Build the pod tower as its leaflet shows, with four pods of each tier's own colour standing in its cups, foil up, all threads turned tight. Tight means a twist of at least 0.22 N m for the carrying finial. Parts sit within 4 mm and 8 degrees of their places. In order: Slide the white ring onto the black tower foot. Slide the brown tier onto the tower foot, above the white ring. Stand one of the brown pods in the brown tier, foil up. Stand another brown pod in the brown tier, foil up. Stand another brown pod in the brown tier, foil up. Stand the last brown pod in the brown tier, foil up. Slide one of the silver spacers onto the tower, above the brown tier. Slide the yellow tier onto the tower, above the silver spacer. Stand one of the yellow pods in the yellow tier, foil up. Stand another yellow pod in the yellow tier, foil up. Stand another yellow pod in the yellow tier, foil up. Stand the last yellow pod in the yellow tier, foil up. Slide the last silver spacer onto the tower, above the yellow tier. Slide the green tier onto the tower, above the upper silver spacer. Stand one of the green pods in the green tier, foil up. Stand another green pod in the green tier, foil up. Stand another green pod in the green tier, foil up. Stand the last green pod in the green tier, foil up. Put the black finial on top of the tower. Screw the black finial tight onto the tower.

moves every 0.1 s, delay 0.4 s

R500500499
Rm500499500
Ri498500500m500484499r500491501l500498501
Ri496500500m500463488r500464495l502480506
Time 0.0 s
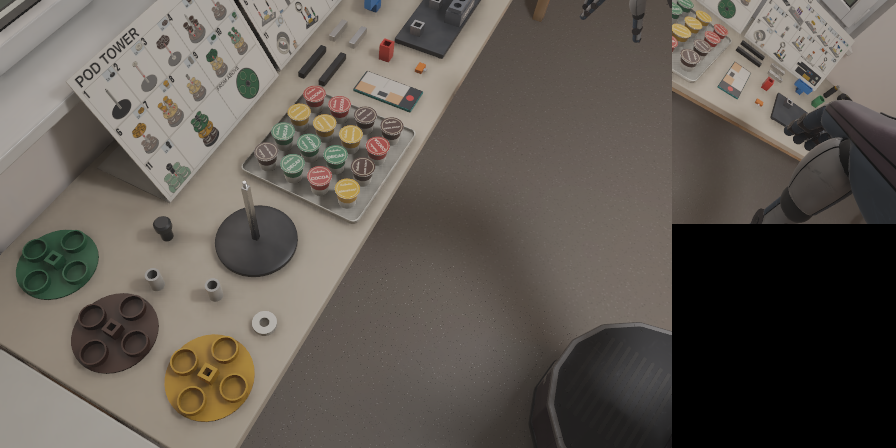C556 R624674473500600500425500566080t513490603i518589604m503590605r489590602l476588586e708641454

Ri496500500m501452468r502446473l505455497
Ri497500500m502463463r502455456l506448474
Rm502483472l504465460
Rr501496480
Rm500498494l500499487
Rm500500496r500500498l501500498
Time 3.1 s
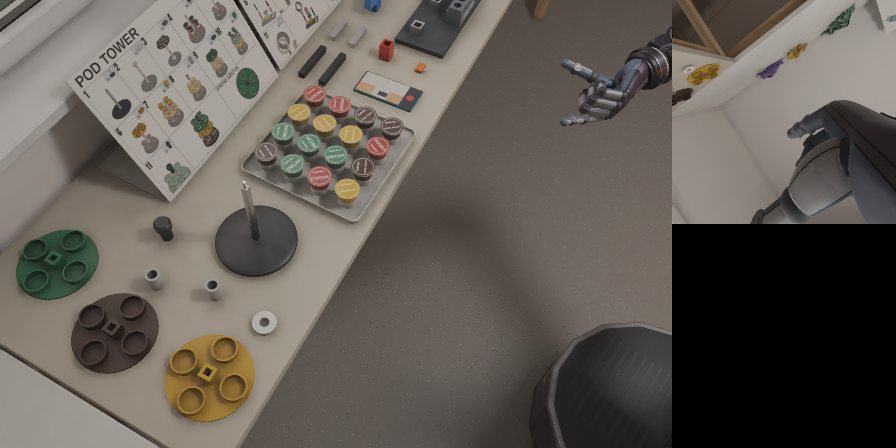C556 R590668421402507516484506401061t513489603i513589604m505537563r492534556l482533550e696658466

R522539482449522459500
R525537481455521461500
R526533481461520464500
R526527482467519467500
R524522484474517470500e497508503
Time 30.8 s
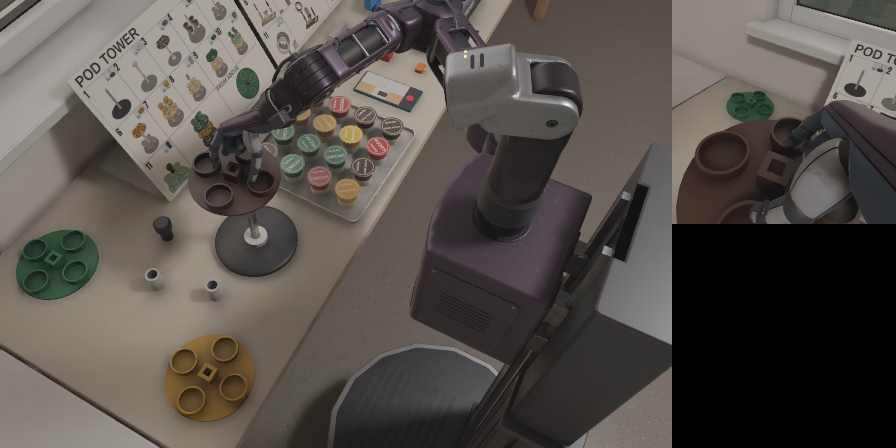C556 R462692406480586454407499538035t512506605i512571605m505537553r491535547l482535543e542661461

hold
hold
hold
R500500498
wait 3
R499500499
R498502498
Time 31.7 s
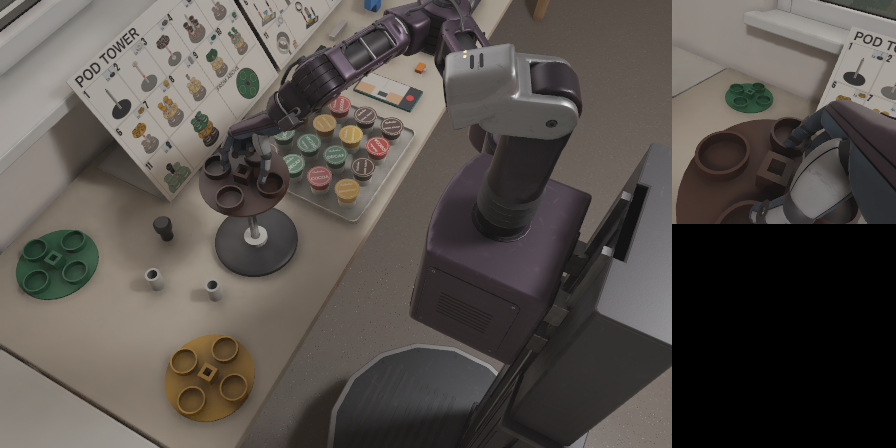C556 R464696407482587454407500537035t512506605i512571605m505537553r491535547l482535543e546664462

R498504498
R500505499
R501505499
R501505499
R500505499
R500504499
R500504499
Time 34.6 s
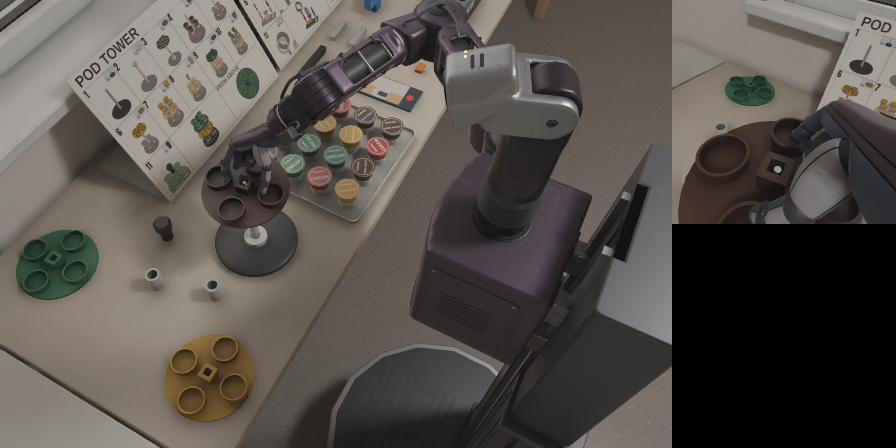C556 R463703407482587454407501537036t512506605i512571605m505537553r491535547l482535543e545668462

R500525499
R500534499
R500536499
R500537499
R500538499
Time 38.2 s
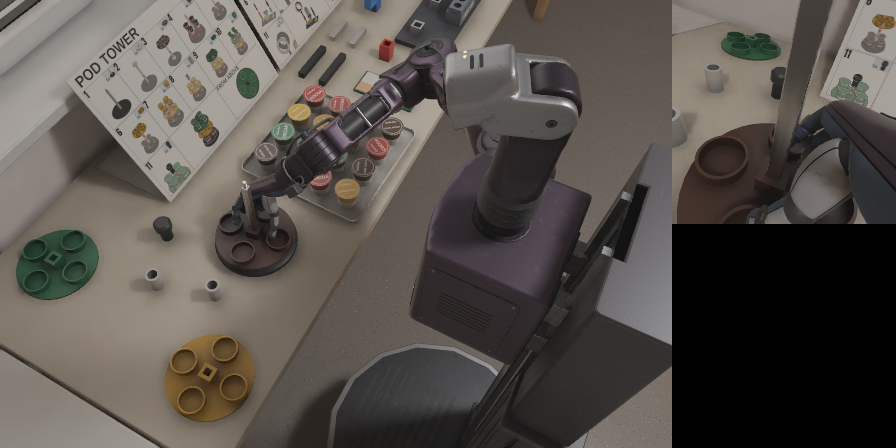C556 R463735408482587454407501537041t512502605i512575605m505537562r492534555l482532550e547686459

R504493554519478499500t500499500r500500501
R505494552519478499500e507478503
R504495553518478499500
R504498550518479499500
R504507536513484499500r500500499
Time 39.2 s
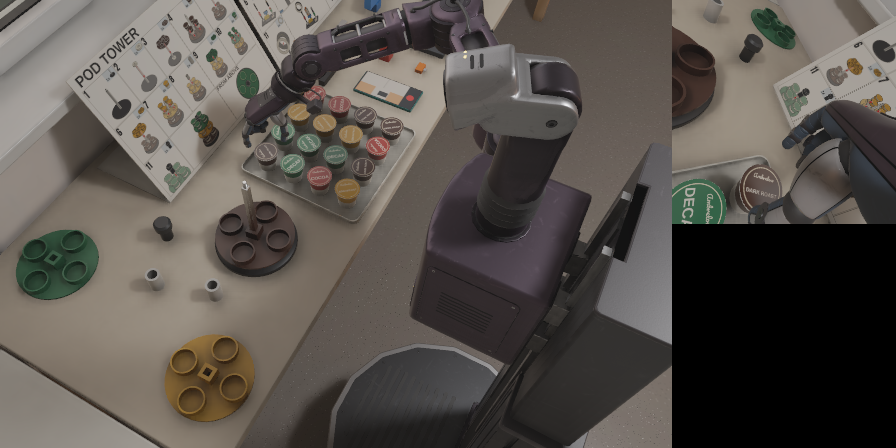C556 R467727453500600497403499477039t512504605i513575605m505537562r492534556l482532550e554666464

hold
R497506499
R495512499
R495516499
R498516499
R500513499
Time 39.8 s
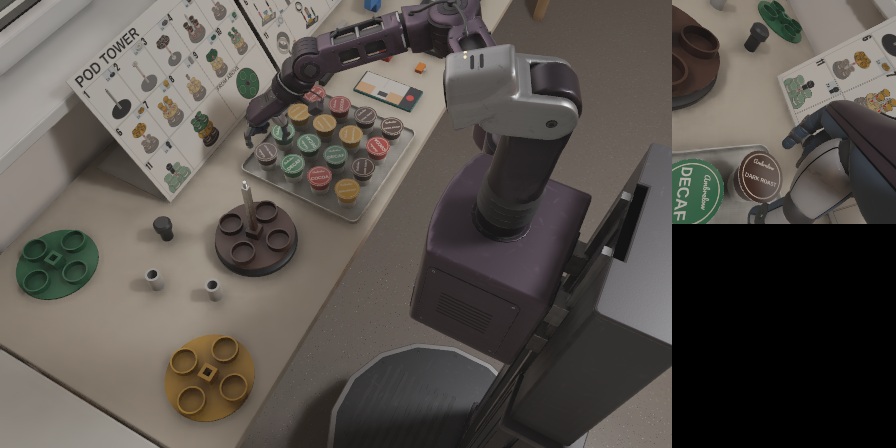C556 R467730454500600500403500475039t512504605i513575605m505537562r492534555l482532550e553667464

R501510499
hold
hold
hold
Rt500505500i500494500
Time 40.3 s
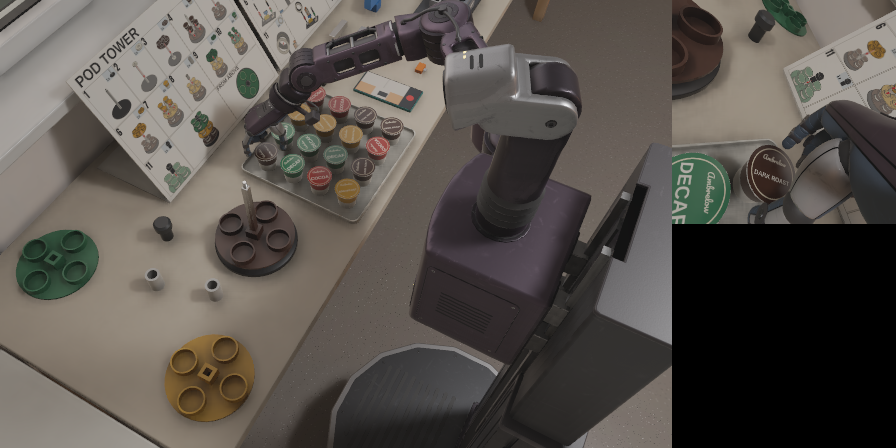C556 R466737455500600499403500475039t512504605i513575605m505537562r492534555l482532550e550671463

R500500499t500511500i500488500
Rt500511500i500488500
Rt500510500i500489500
Rt500499500i500498500
Rt501504499i501494499m500500499r500500499l500501499
Rt501509499i501490498m500500497r500500497l501500498
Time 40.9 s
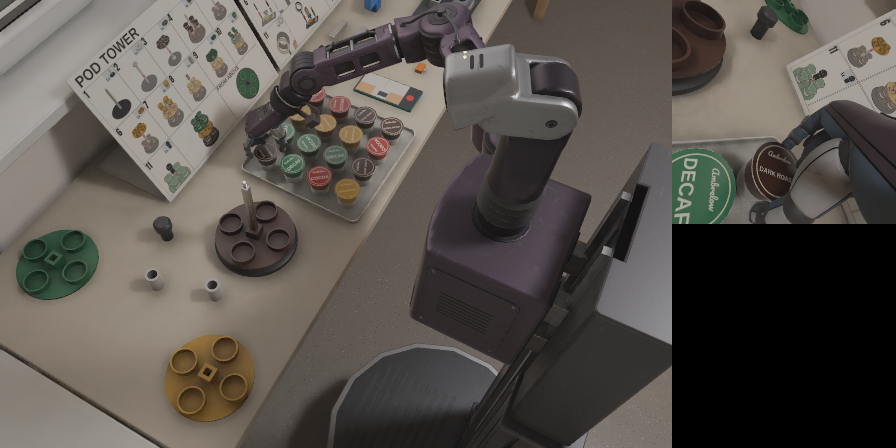C556 R466738455500600500403500475032t512508605i513569605m505537562r492534555l482532550e550671463

Ri501491499
R500497499t501512499i501490499m500500497l501501498
R500486499m500500497r500500498l501500498
R501472498500499500500i501489498r500500498
R502461495500496500500m500500497r500500498l500500498e508481503
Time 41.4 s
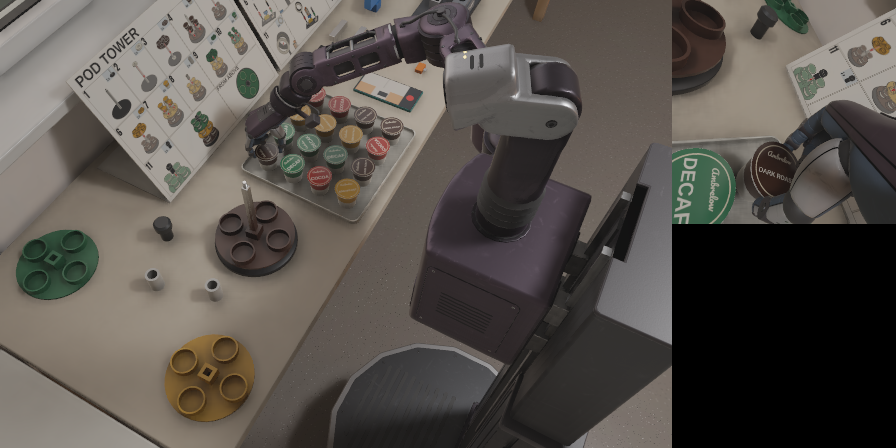C556 R466738455500600500403500475026t513511604i513563605m505537561r492534554l482533549e550671463

R503459490500493500500
R505466484500489500500m500500498r500500498l500500498
R507477479500485500500m500500498r500500498l500500498
R509488477500482500500
R509491476500481500500
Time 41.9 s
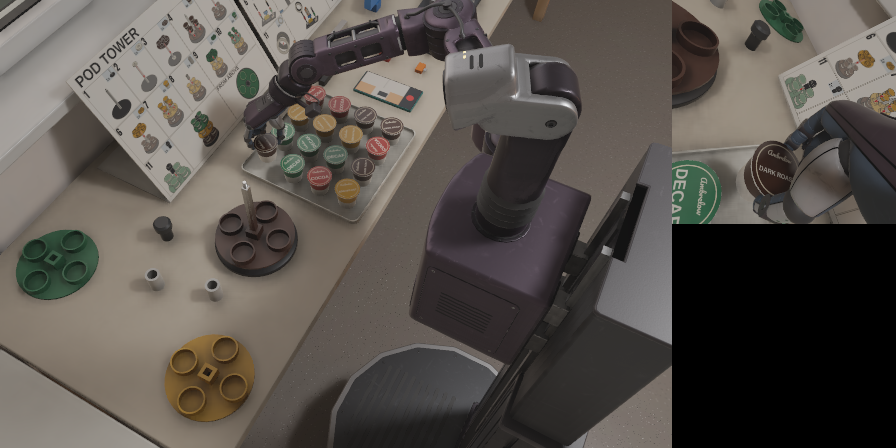C556 R466729454500600499404500473025t513512604i513563605m505537557r492534551l483533546e552667464

R508492477500483500500t500511499m500501499r500501499l500501499
R507493480500485500500
R504496487500491500500
R502498494
Rm500500499r500501499l500501500
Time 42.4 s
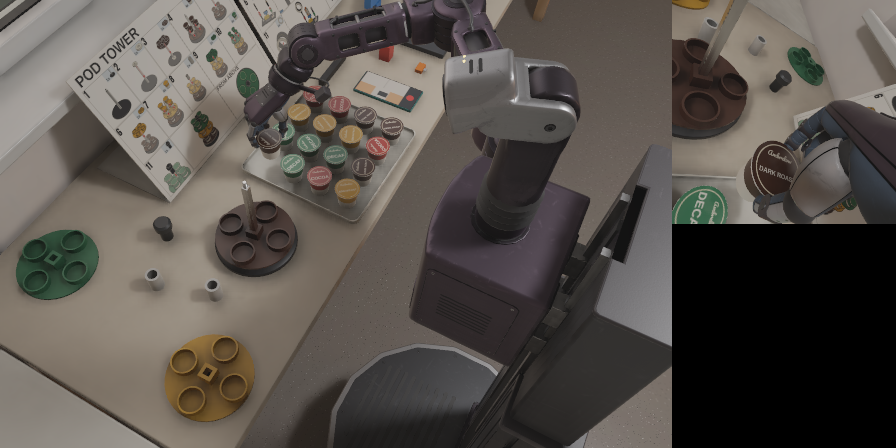C556 R470718445500600500414500449025t513512604i513563605m505537554r492533549l482533544e554664464

hold
hold
B502498504
B509493517
B518486535
B527480551
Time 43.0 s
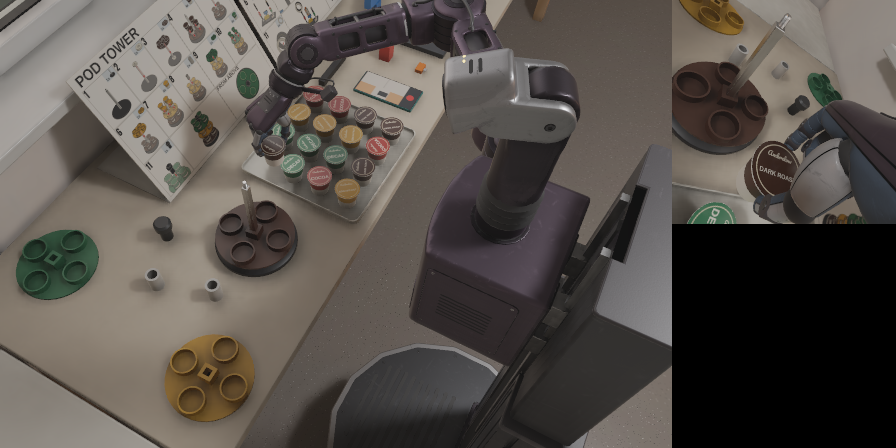C556 R472716440500600500421500438026t512512604i513563605m505538553r492535547l482535543e553664464

B534475562
B538473568
B536473567
B532476561
B526481549
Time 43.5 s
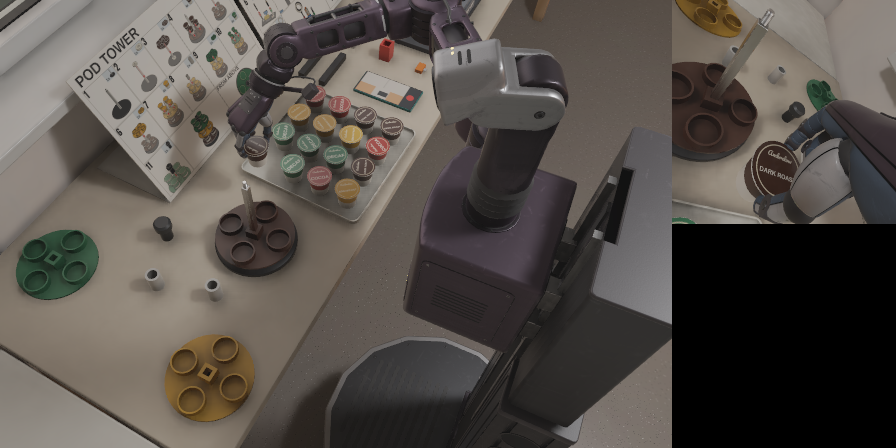C556 R461716439499600500427500432025t512512604i513563605m505538552r492535547l482535543e540664470

R502498498500500500500 B517488532
hold
hold
R503498498
hold
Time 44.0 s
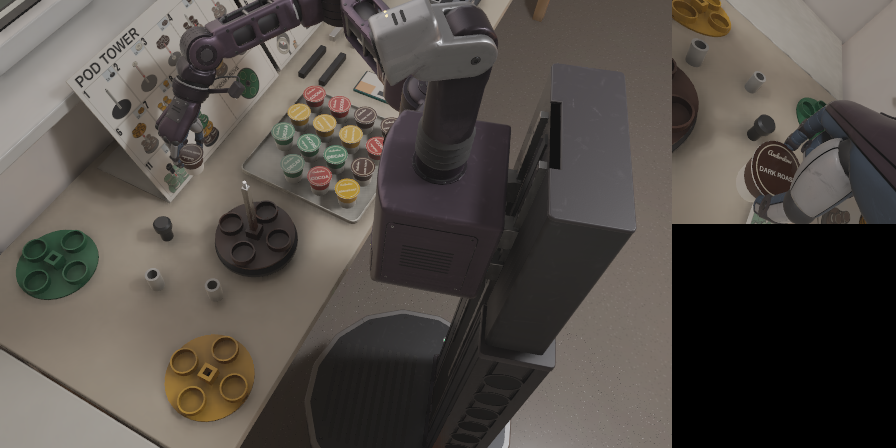C556 R431717434500600500444500417025t512512604i513563605m505538552r492535547l482535543e502664481

hold
hold
hold
R501499496500499500500
R500500485500492500500
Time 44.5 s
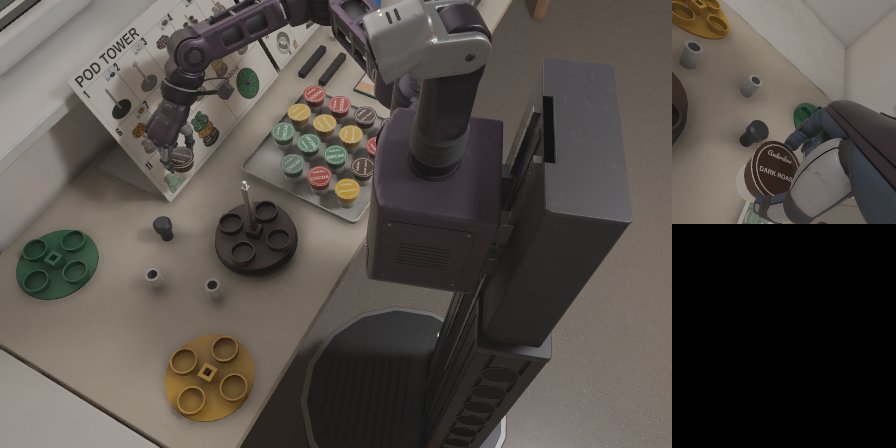C556 R429716432500600500446500416025t512512604i513563605m505538552r492535547l482535543e498664481

R499501472500485500500
R499502459500477500500
R501502452500472500500
R506502451500470500500
R511502452500469500500t502511499r499501500e470504475
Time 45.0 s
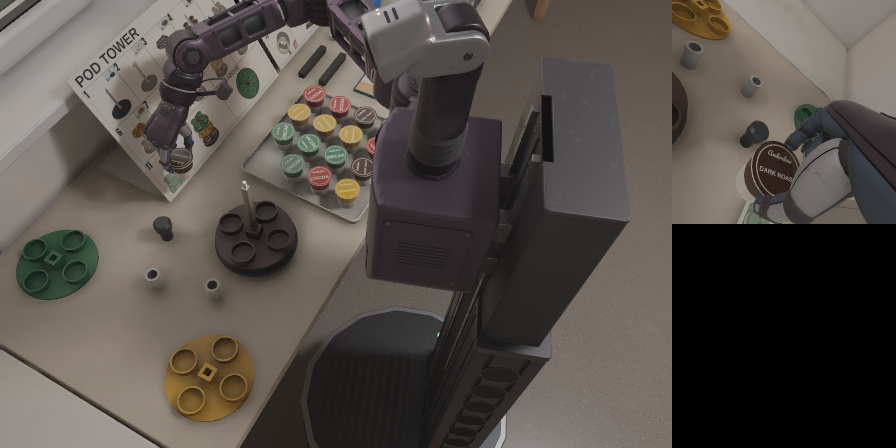C556 R429717430500600499449500414025t512512604i513563605m505538552r492535547l482535543e497664481

R518502458499468501500e477503479
R525502464499468500500e483503483
R536502474500469500500
R545502481500469500500
R550503488500470500500
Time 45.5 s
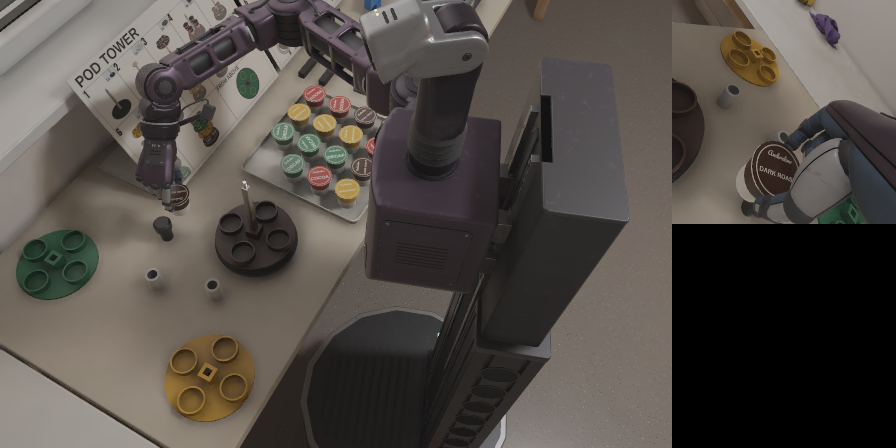C556 R430718409500600500492500400025t512512604i513563605m505538552r492535547l482535543e483667470

R549505492500472500500e503504503
R537512495500480499500e502504502
R522516496500489499500
R510513498500495499500
hold
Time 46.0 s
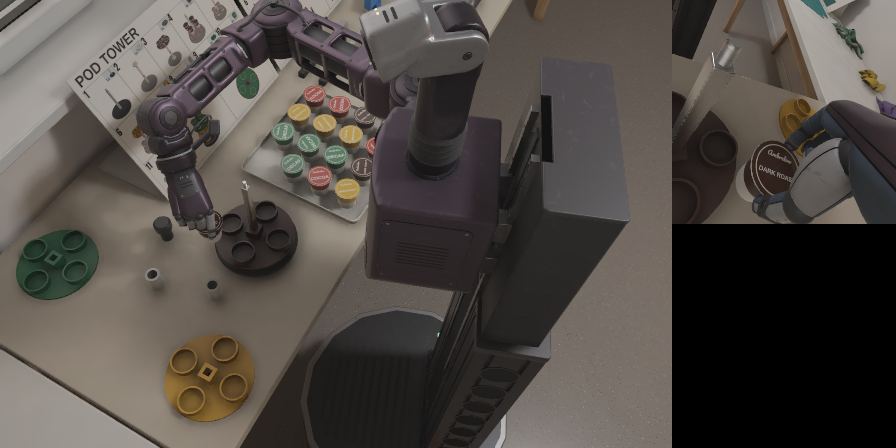C556 R448719396500600499545499411026t513512605i513563605m505538552r491536547l482535543e478669466

hold
R500500499
Rt500511498
R500503498
R499508496501500499500
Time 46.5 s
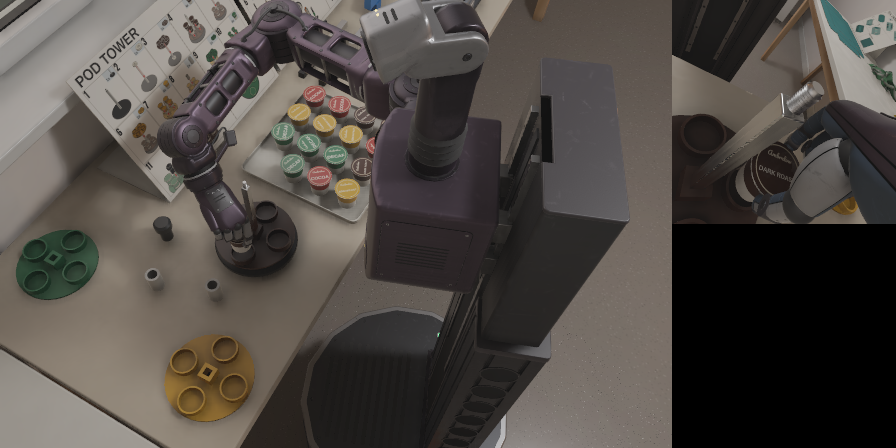C556 R459724395501600499562499422026t513512605i513563605m505538552r491536547l482535543e478672466

R499512495501500498500
R500514496
R500514499
R500512500
R500507499
hold
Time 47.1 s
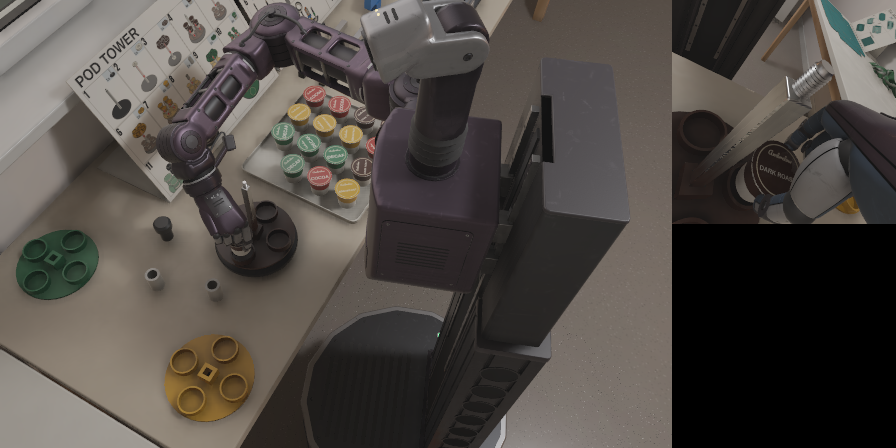C556 R459727394502600500562498421025t513512604i513563605m505538552r491536547l482535543e477673464

R501500499
hold
hold
Rt500508500i501492499
Rt500503500i500497500
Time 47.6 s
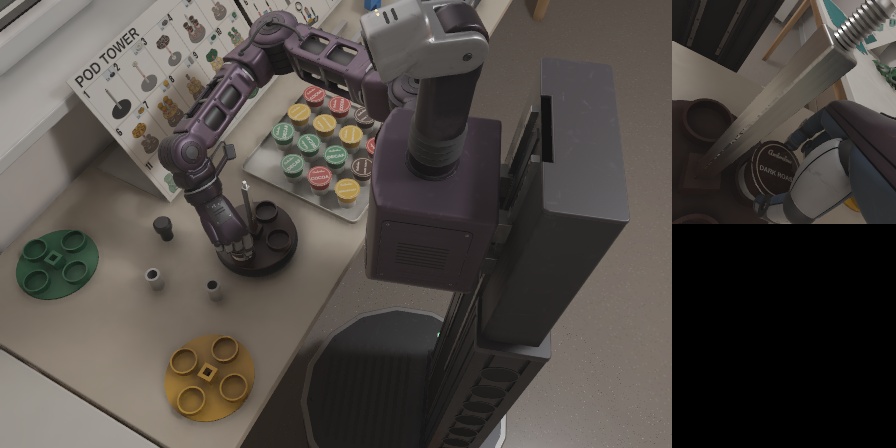C556 R458732394503600500562498421025t513512604i513563605m505538552r491536547l482535543e477676463

Rt500499500i500501500
Rt500497500i500503500
Rt500495500i500505500
Rt500491500i500511500m500499504r500500501l501498502
Rt500494500i500509500m500498506r500498505l501498503
Rt500497500m500499507r500499504l500499505
